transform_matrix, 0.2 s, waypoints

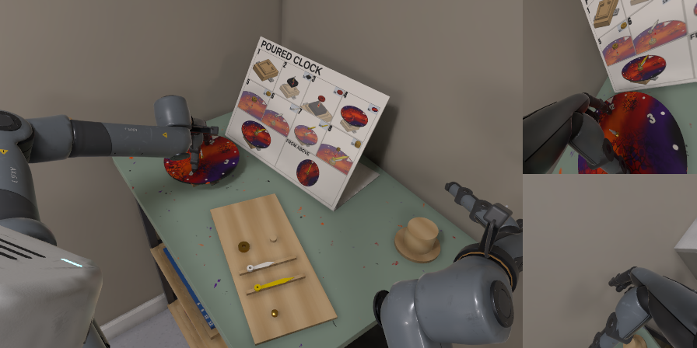R 635 -28 353, 67 73 -16, 70 -68 -21, 96, tips 17 -13 122, 29 106 123, 6 107 125, -18 107 121. L 542 635 61, -1 1 -100, -70 -71 0, 61, tips 17 6 124, 28 -99 125, 6 -44 75, -13 -40 67. Camera 129 -144 783, 46 57 -68, 77 -63 -1
right matrix: 0.261 0.699 0.665 0.635 -0.024 -0.684 0.729 -0.028 0.965 -0.207 -0.162 0.353; gripper: 0.096; thumb: 0.017 -0.013 0.122; index: 0.029 0.106 0.123; middle: 0.006 0.107 0.125; ring: -0.018 0.107 0.121
left matrix: 0.711 -0.703 -0.007 0.542 -0.703 -0.711 0.005 0.635 -0.009 0.002 -1.000 0.061; gripper: 0.061; thumb: 0.017 0.006 0.124; index: 0.028 -0.099 0.125; middle: 0.006 -0.044 0.075; ring: -0.013 -0.040 0.067

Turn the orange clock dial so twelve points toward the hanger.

right matrix: 0.262 0.699 0.666 0.636 -0.024 -0.685 0.728 -0.027 0.965 -0.207 -0.163 0.353
left matrix: 0.520 -0.854 -0.012 0.542 -0.854 -0.520 0.001 0.637 -0.007 0.010 -1.000 0.060; thumb: 0.017 0.007 0.123; index: 0.028 -0.098 0.126; ring: -0.013 -0.040 0.066
